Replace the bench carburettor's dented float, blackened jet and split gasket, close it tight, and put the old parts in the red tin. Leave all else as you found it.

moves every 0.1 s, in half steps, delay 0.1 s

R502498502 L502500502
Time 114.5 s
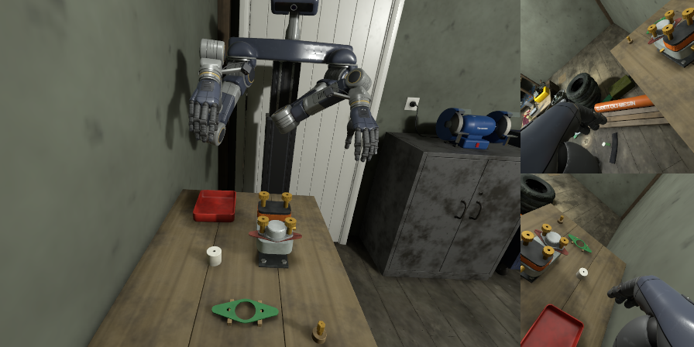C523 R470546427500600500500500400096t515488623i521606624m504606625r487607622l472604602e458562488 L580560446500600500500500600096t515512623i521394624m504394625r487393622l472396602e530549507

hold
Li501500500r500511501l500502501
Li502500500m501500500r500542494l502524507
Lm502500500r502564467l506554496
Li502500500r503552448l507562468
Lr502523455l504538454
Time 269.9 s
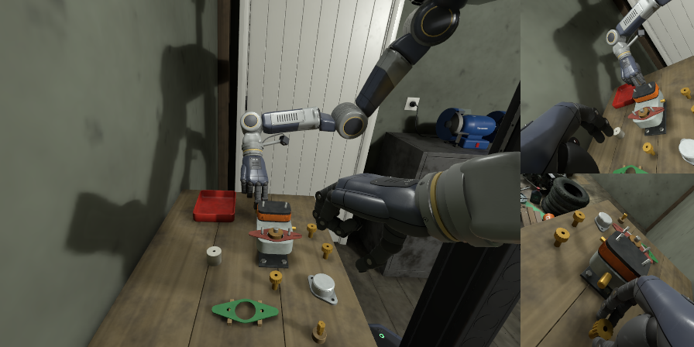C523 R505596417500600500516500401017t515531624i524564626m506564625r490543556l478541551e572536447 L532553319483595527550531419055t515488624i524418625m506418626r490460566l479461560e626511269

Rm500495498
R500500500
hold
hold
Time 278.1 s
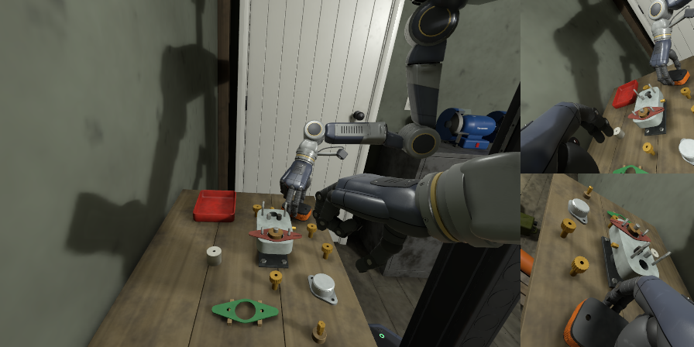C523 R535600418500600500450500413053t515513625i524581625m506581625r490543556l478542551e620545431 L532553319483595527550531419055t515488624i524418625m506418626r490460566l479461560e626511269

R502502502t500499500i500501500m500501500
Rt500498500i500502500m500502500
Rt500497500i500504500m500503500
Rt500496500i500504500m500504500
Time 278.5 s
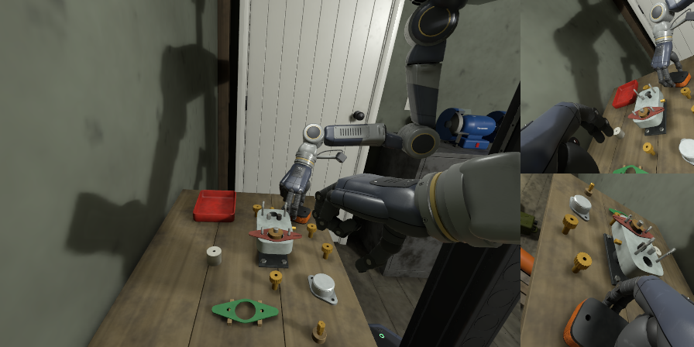C523 R535602418500600500450500413056t515511625i524582626m506582625r490543556l478542551e620545431 L532553319483595527550531419055t515488624i524418625m506418626r490460566l479461560e626511269

Rt500494500i500505500m500505500r500498504l500498503
Rt500496500l501497505
Rr500498507l500499503
Rr500500504l501499505
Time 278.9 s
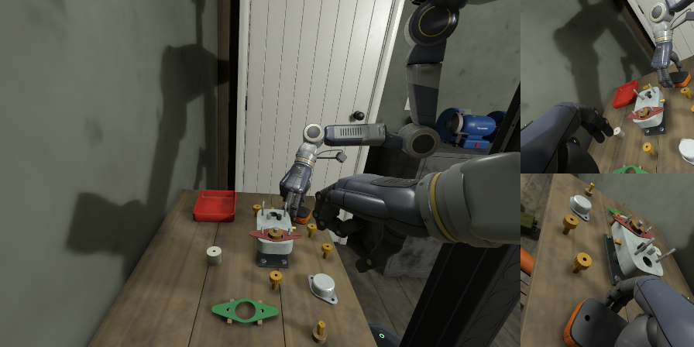C523 R535601418500600500450500413067t515506625i524588626m506587625r490542558l478540553e620545431 L532553319483595527550531419055t515488624i524418625m506418626r490460566l479461560e626511269

Rr500500502
Rr500500502l501499504
Rr500500502
hold
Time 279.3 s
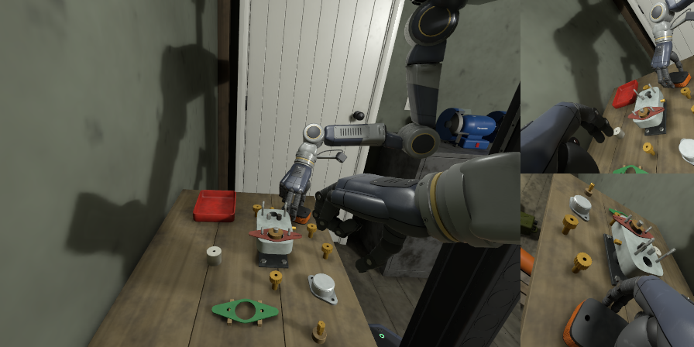C523 R535601418500600500450500413068t515505625i524588626m506588625r490541563l479539558e620545431 L532553319483595527550531419055t515488624i524418625m506418626r490460566l479461560e626511269

Rr500500502l500500501
R502496502
R502482502r500499501
R502466502r500499501
R502462502
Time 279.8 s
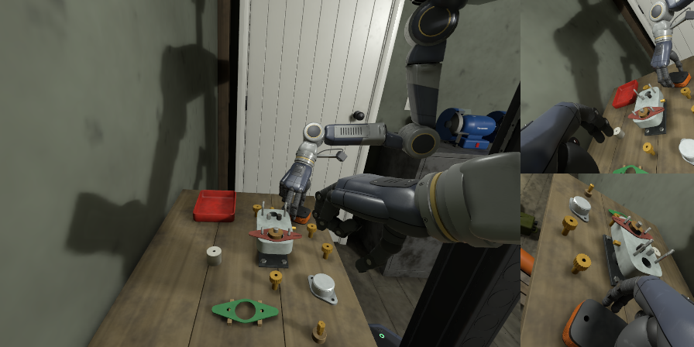C523 R535600418500600500450500413068t515505625i524588626m506588625r490541566l479539560e620545431 L532553319483595527550531419055t515488624i524418625m506418626r490460566l479461560e626511269

R502470502
R502482502
hold
hold
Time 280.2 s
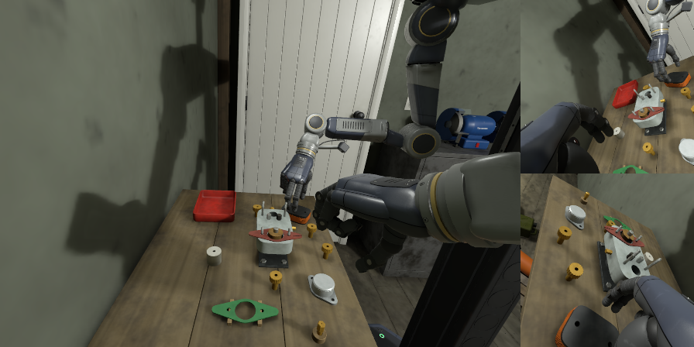C523 R535594418500600500450500413068t515505625i524588626m506588625r490540566l479539560e620545431 L532553319483595527550531419055t515488624i524418625m506418626r490460566l479461560e626511269

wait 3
Rt500498500i499503500m500495499
Rt500493500i496509500m499478491
Rt500487499i494514499m499463473
Rt500485498i493514498m500463459
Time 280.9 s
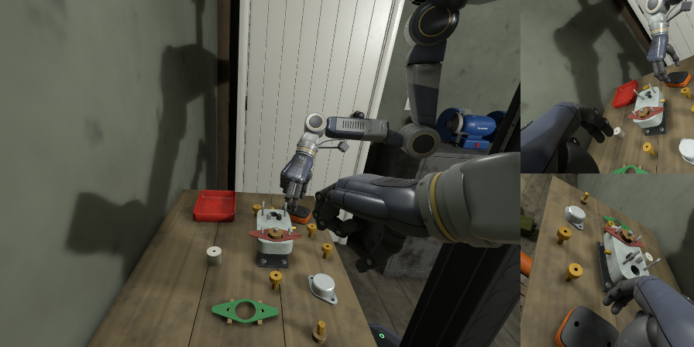C523 R535593418500600500450500413068t515503625i523592626m506580623r490540566l479539560e620545431 L532553319483595527550531419055t515488624i524418625m506418626r490460566l479461560e626511269

Ri497509498m500478462
Ri498504499m501492476
Rt500498500i498500500m501499491
Ri498500500m500500496
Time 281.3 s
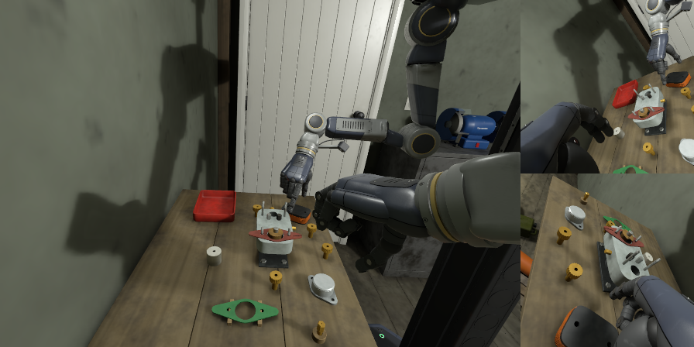C523 R535593419500600500450500413071t515489623i517606624m506544579r490540566l479539560e620545431 L532553319483595527550531419055t515488624i524418625m506418626r490460566l479461560e626511269

Rm500500498
R500496500t500509501i500496501
R500474494500498500500t500512502i500489502
R495452484500494500500t500512501i500488501
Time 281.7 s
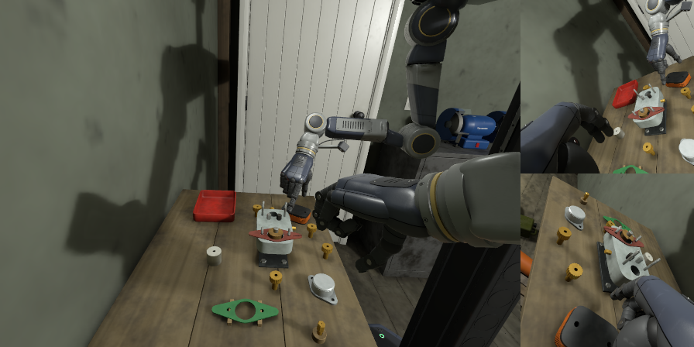C523 R535593418500600500450500413069t515489623i515605624m506544575r490540566l479539560e620545431 L532553319483595527550531419055t515488624i524418625m506418626r490460566l479461560e626511269

R482442455500486500500t500510498i500486496
R470444426500476500500t500510491i500489490
R460448407500470500500t500511485i500491489
R456450397498468500500t500504493
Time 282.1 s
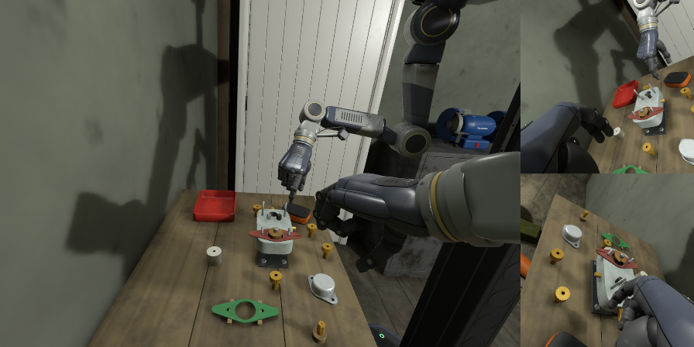C523 R531582409500600500460500409044t515505622i515586621m506544574r490540566l479539560e613546435 L532553319483595527550531419055t515488624i524418625m506418626r490460566l479461560e626511269

R455450395498466500500t500503494i500497494
R458452397498466500500t500503498i500497498
R462454403498470500500t500507497i500495499m500500497r500501498l500500498e388470501
R467460414498474500500t500501498i500500499m501500500r500501500l501500500
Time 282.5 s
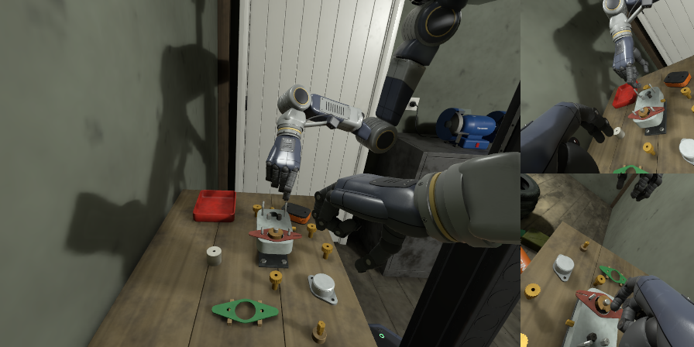C523 R521571386500600500484500401034t515512612i515580612m506544574r490540566l479539560e589543439 L532553319483595527550531419055t515488624i524418625m506418626r490460566l479461560e626511269

R475480440498480502500m500500501r500500501
R485504463498488502500r500500501l500500501
R495522486498494500500
R500528498
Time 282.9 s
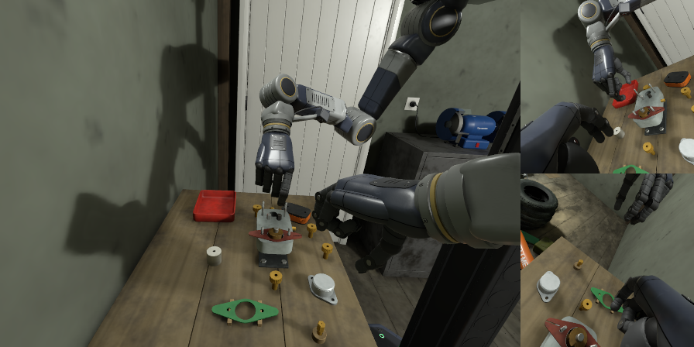C523 R515567371500600500499500400033t515514610i515580611m506544574r490540566l479539560e574538437 L532553319483595527550531419055t515488624i524418625m506418626r490460566l479461560e626510269

R502520504
R502508504
hold
hold
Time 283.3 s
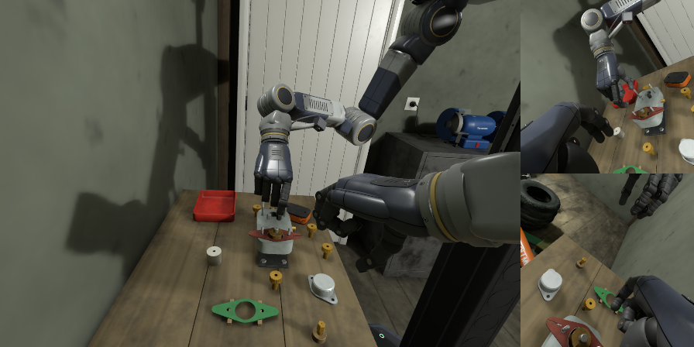C523 R515572371500600500500500400033t515513610i515580611m506544575r490541566l478539560e574538437 L532553319483595527550531419055t515488624i524418625m506418626r490460566l479461560e626510269

L502500502
R502508502e500510502 L502510502e496510500
R502526502e500528502 L502526502e496528498
R502540502e500542500 L502538504e496542498
R502544502e500544500 L502544502e498546500
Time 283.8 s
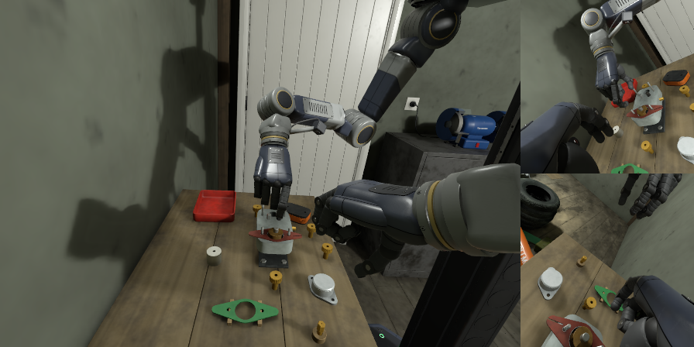C523 R515575371500600500500500400033t515513610i515580611m506544575r490541566l478539560e574541437 L532556319483595527550531419055t515488624i524418625m506418626r490460566l479461560e626513269

R502540502e500542500 L502542502e498542500
R502532502e498536500 L502532502e498536498
R502516502 L502514502e496520498
hold
